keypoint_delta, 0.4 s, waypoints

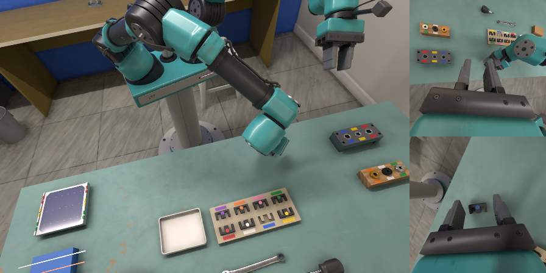R 171 613 411, 35 83 43, 78 0 -63, 58. L 305 373 479, -7 68 -73, -98 -17 -6, 28. Camera 663, -7 80 59, 100 9 0

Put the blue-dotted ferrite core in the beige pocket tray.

R497514505501501500501500500 L500500500
